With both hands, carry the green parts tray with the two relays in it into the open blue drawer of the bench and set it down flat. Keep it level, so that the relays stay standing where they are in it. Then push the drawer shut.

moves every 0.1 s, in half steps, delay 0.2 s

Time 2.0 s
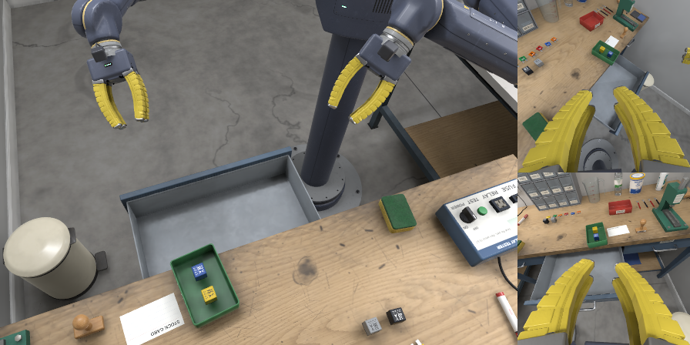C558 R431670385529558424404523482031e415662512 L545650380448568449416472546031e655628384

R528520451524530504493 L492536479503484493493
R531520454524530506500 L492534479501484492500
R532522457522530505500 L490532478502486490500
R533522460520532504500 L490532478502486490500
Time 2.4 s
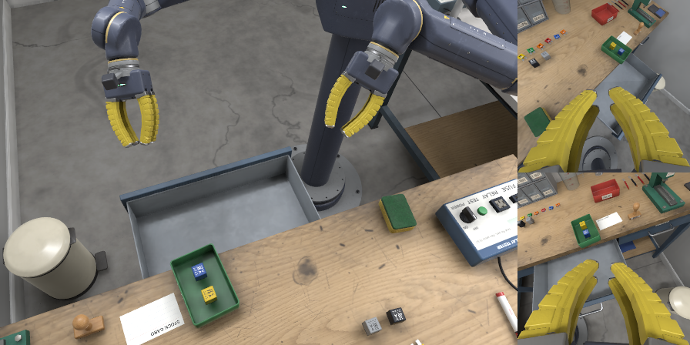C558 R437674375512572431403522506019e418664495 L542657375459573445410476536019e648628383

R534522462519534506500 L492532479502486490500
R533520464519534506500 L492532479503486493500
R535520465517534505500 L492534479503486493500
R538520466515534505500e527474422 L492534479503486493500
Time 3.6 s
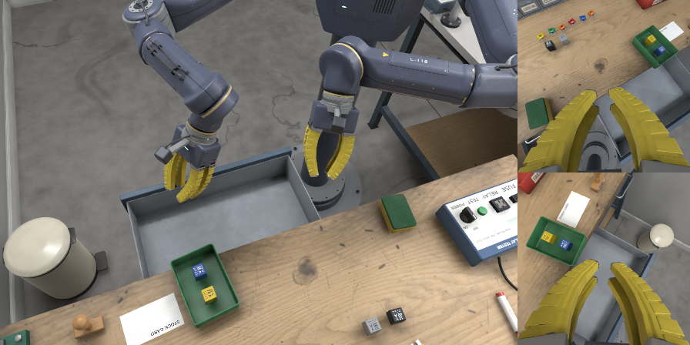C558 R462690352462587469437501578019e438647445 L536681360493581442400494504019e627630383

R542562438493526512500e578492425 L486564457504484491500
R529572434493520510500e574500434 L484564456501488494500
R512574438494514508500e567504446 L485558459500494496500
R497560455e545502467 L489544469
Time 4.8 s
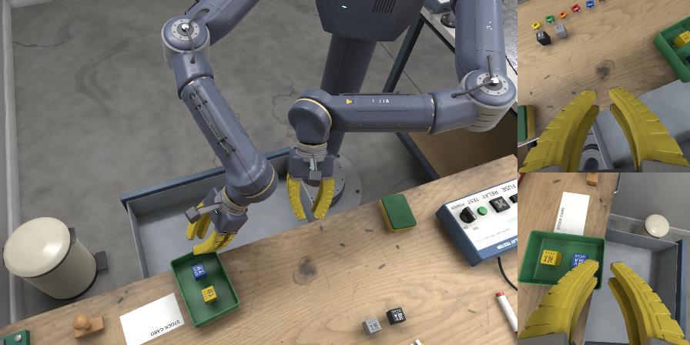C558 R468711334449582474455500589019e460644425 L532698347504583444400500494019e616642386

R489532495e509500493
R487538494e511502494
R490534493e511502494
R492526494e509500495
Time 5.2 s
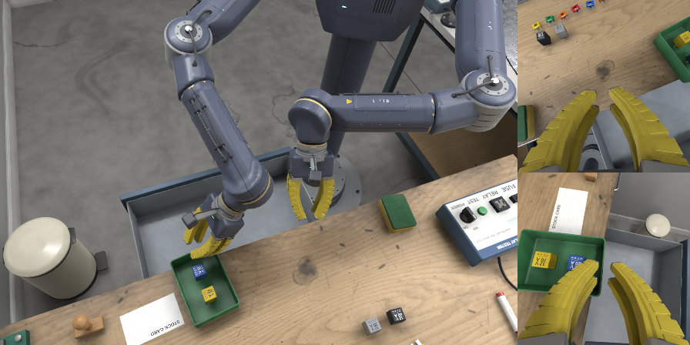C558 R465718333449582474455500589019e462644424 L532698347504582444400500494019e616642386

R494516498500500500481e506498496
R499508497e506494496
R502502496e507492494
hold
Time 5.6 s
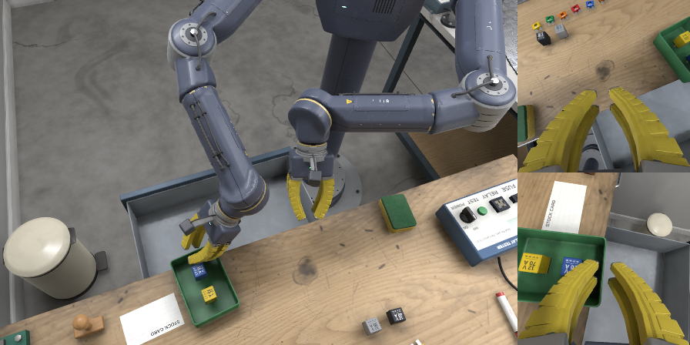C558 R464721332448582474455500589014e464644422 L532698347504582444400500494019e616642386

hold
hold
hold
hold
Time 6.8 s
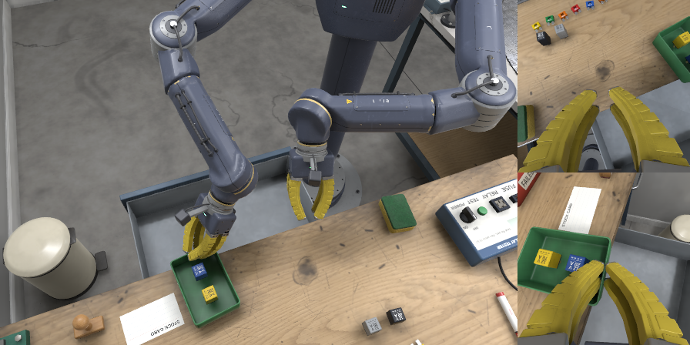C558 R465721331461579453444520580001e451646432 L532698347504582444400500494019e616642386

R501500498493494497500
R503500499496494498500
R504500502498490499500 L501500498
R506500502500486500500 L499502497
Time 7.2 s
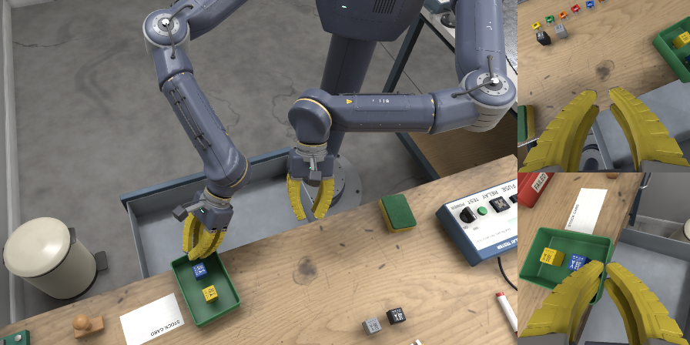C558 R465721331466578447440526575001e447648435 L532698347504583444400500494019e616642386

R508500501500484500500 L499502497
R510500502500482500500 L499502497
R510500502498480499500 L499502497
R511500500498480499500 L498504495
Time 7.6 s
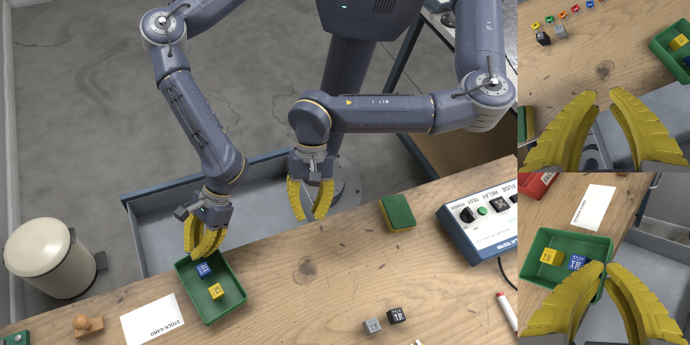C558 R467721332472578444432525569001e445648438 L532699347504582444400500494019e615642386

R511500500500480500500 L498506495
R509500499501480498500 L498504495
R509500499499480497500 L498504495
R512500498498480499500 L498506495
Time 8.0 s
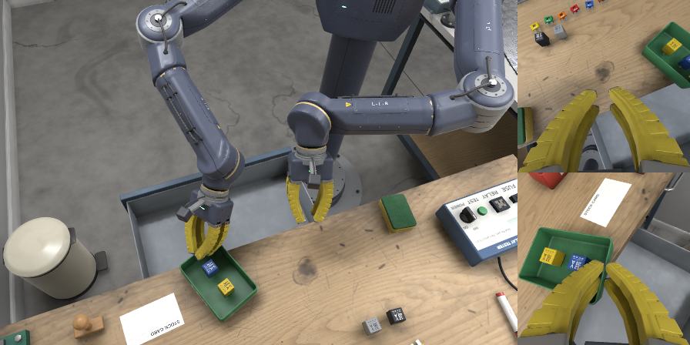C558 R469721332480578440423525558001e443648440 L532700346504582444400500494019e615643386

R513500499500480500500 L498506495
R512500498500480500500e493494506 L499506493
R510500498500480500500e493494506 L497506492
R512500497498480499500e495498507 L497506492
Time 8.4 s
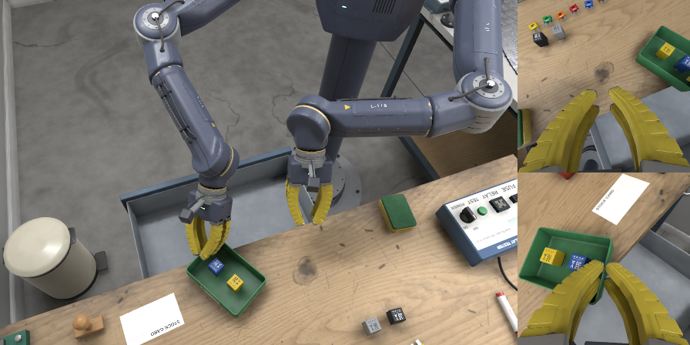C558 R471721332489578438415525546001e441648442 L531701344504583444400500494019e614644386

R514500497499480497500 L497506492
R514500497501480498500 L499506493
R512500497500480500500 L497508492
R514500497500480500500 L497508492
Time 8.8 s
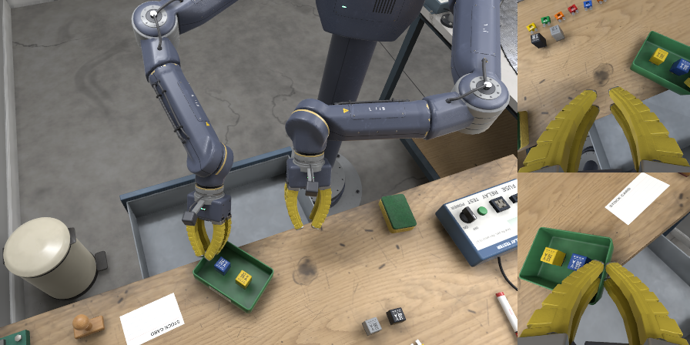C558 R474721331500578437409526532001e440647443 L531702343504583444400500494019e614645386

R514500497498480499500 L497506492
R515500496498480499500 L498506490
R515500496500480500500 L498506490
R517500496500480500500 L498508490
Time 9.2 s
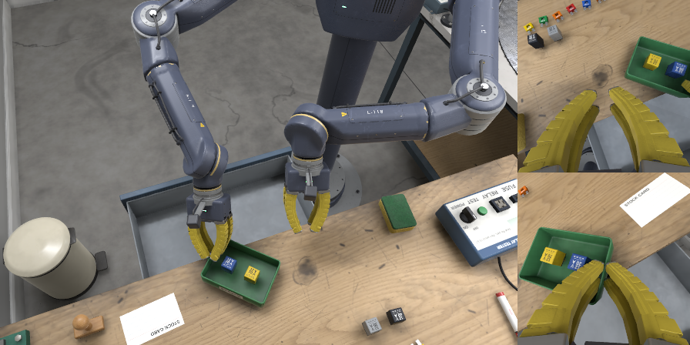C558 R477721330508578437405526520001e440647443 L530703341504582444400500494019e613646387

R518500495501480498500 L497506492
R518500495501480498500 L497508492
R518500495500480500500 L497508492
R517500496498480499500 L499508491
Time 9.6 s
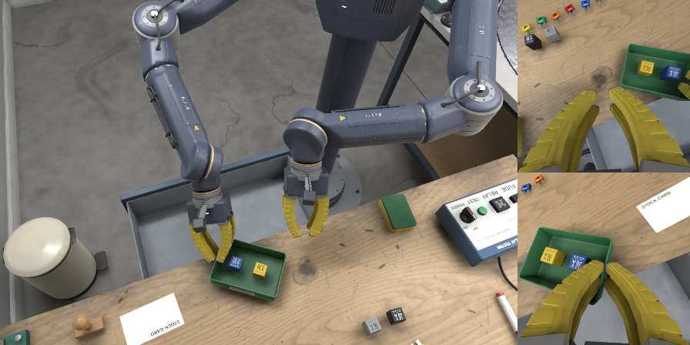C558 R480721329517578440404526506001e441647441 L529705339504583444400500494019e612648387

R517500496498480499500 L497506492
R518502495500480500500 L497506492
R520502493500480500500 L497506492
R522502494501480498500 L497506492
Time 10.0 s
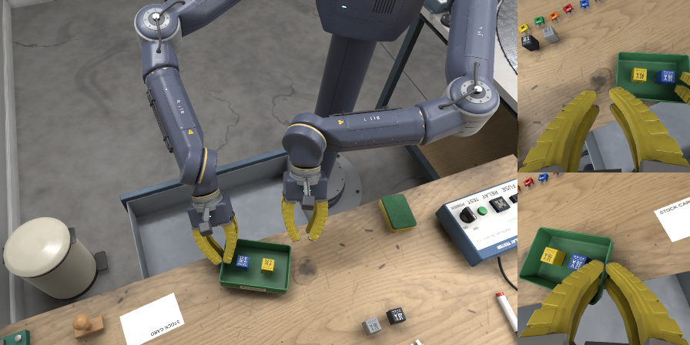C558 R484721328525578442404525492001e443649440 L529706337504582444400500494019e611649387

R517500496501482498500 L496506494
R515500496500484500500 L499504493
R512500498500488500500 L499504491
R510502498 L499504493
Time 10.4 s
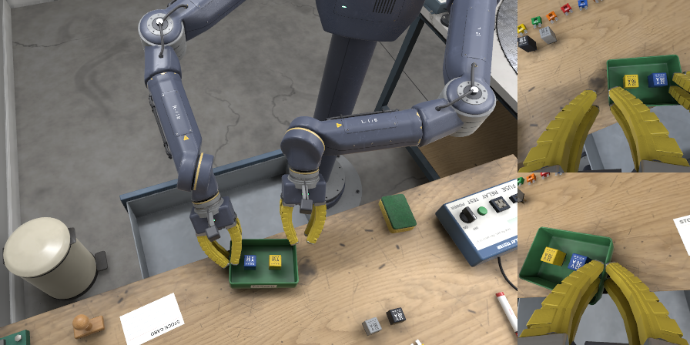C558 R487721327533578447406526479001e445651439 L528708336504582444400500494019e610650388

R503502499499500502500 L498506495
R500500500499504508500 L498506495
R500502500500508511500 L498504495
R500502500500510511500 L498504495
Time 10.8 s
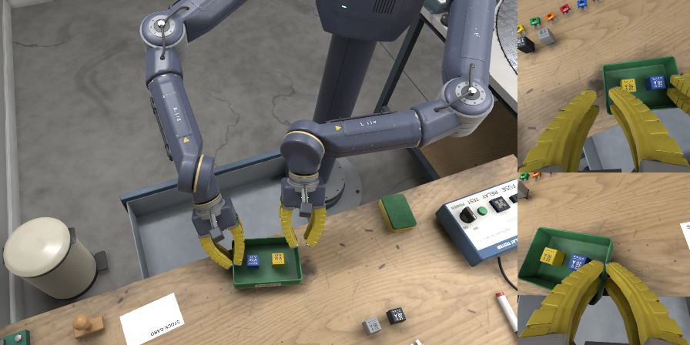C558 R489721327530579446405522478001e445650438 L528709334504582444400500494019e609650388

R500502500500510511500e507472490
R500502500501508513500e507472488 L499504497
R500502500500510515500e510474487 L499502497
R500502500499512517500 L499502497
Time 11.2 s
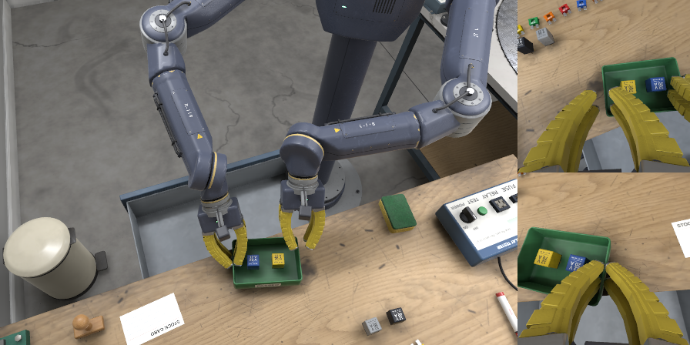C558 R488721327521581445402514484001e447645436 L528709334504582444400500494019e608651388

R500502500498512519500
R500502500499512517500
R498502499500508511500
hold
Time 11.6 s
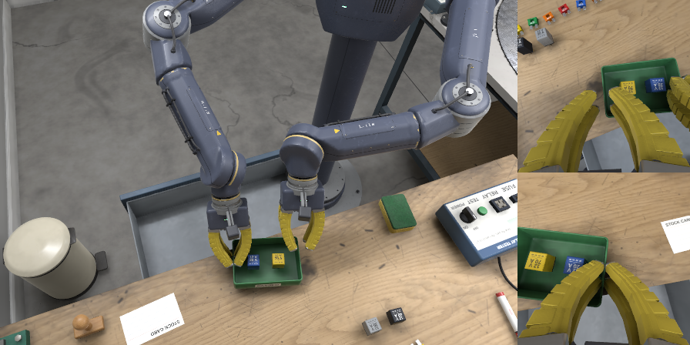C558 R488721327506582443400502492001e449640433 L528709333504582444400500494019e608651389

hold
L500506496
L501514494
R500502500 L502528490
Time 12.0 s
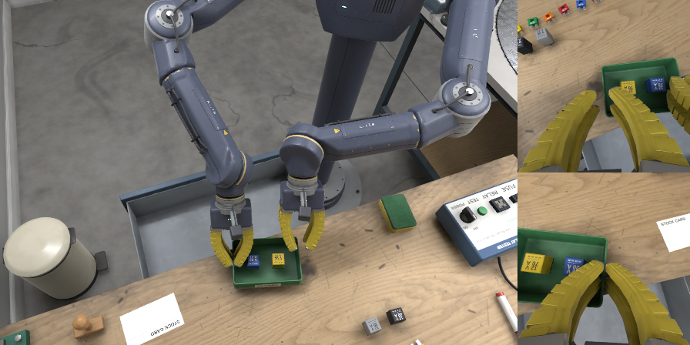C558 R488721327504582442400500494001e450640432 L528710333504582443400500494019e608651389

L501536487
L501540487
L501536487
L502530490
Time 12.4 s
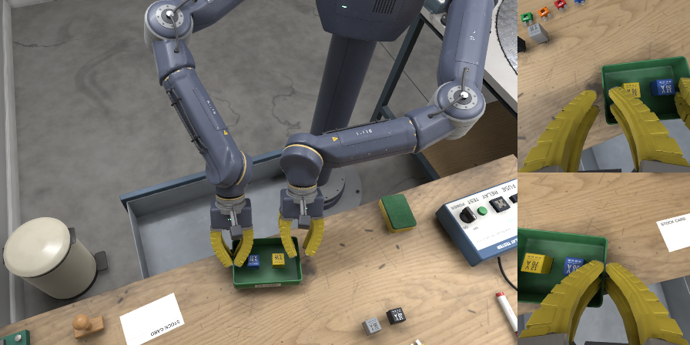C558 R488721327504582442400500494001e450640432 L528716331504582444400500494019e607655390

L499518493500500500481
L497510497
hold
L498500499
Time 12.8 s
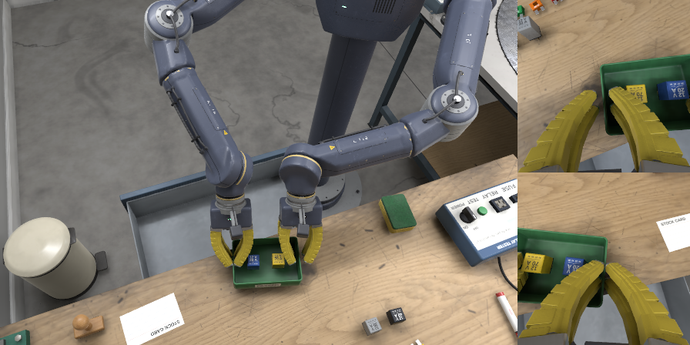C558 R488721327504582442400500494001e450640432 L528721329504583444400500494015e606658391

hold
hold
hold
hold
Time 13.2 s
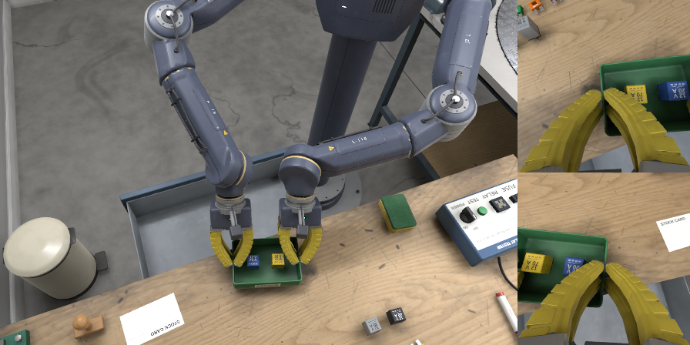C558 R488721327504582442400500494001e450640432 L528721329504583444400500494001e605658391

R502494501 L499492502
R502484501 L499482502500500500500
R500466504 L498468506
R498458510 L496460509
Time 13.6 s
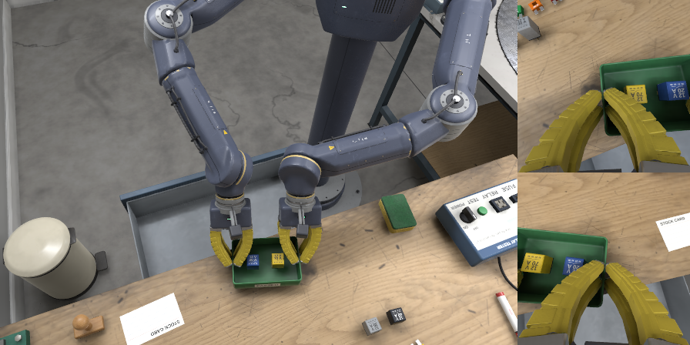C558 R488719327504582443400500494001e450639433 L528719329504583444400500494001e606657390

R497462512 L493464510
R498476510 L495474511
R499488506
hold
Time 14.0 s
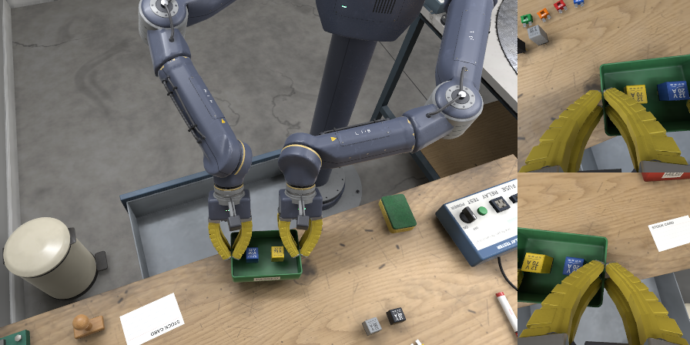C558 R487713329504582443400500494001e447635435 L527713331504583444400500494001e606654390

L498498499
hold
R500500500 L497498501
R498500506 L496498509
R494500515500498500500 L492500518500498500500
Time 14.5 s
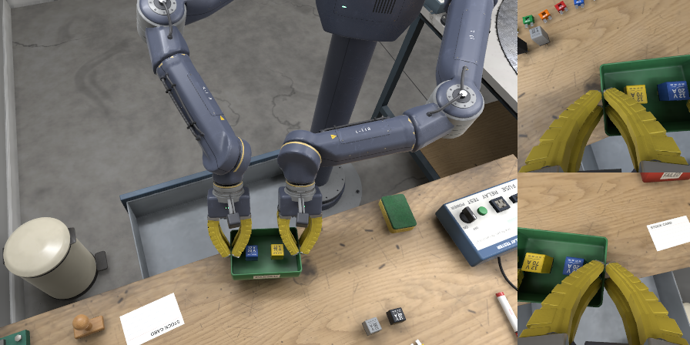C558 R487712330504582443400500494001e447635435 L527712332504583444400500493001e606653390

R487498529500494500500 L484500537500494500500
R479500543500492500500 L476500555500492500500
R472502555500486500500 L468498573500488500500
R469502563500482500500e451490557 L462500588500484500500
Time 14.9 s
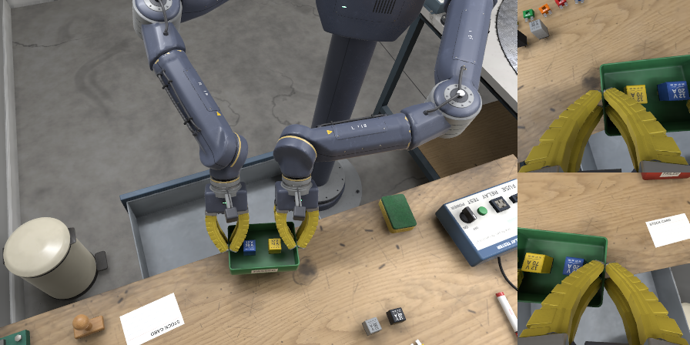C558 R484712335505582443400500491001e442634440 L524712338505583444401500490001e604653390

R466508568501480498500 L459506595501480498500
R466514568501478498500 L459514595501478498500
R469528563501478498500 L460528592501478498500
R473544558500480500500 L463544586500480500500
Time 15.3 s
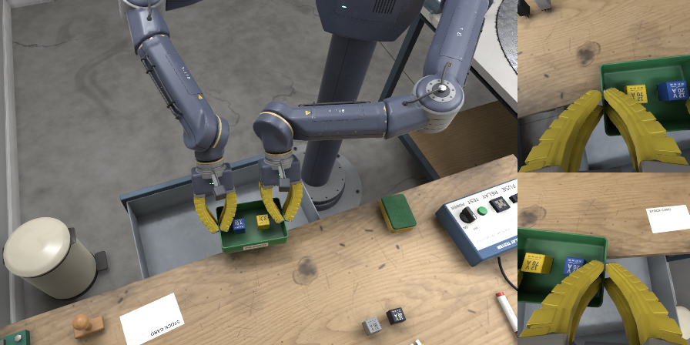C558 R477714349513582444403500477001e432633452 L516714357513583445403500477001e594654394

R478568545500484500500 L471566568500484500500
R485586530500490500500e495538511 L478584545500490500500
R494598513502494501500 L489598519
R500600500 L498600504500498500500
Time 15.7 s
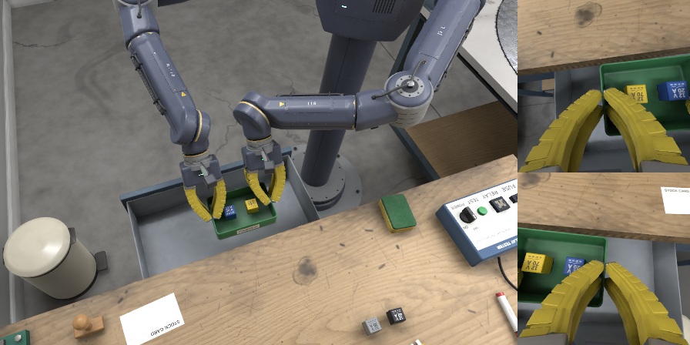C558 R473727358520582446406500466001e427640460 L510727371519583447406500466001e583661402

R504602495 L502600496
R502598494 L502596496
R502584496e521550481 L501582498
R502566496e520540485 L500564500
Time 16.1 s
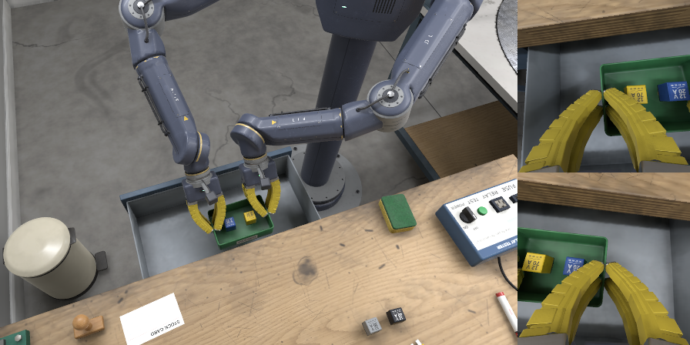C558 R473750358521582447406501465001e431652456 L510750371520583448406501465001e580674409

R501546498e514528488 L500544500
R501530498e509520493 L500530500
R501518498e506512496 L500520500
R501512498500500500511e503508497 L500514500498500499511
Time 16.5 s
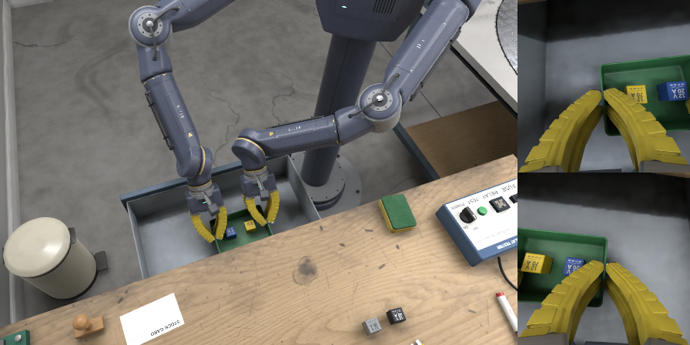C558 R473759358520582446406500465001e434658453 L510759371520583447406500465001e578679413

R498506499e503502497
Re502500496 L501502503
R496504498
hold
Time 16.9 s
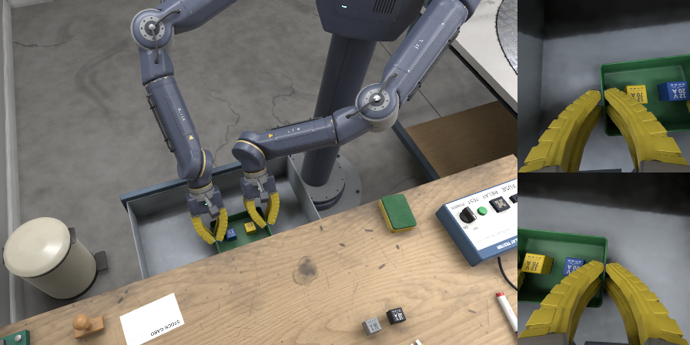C558 R473760358520582446406500465007e435659453 L510760371520582447406500465018e578680414

L502500501
R500500500
hold
hold
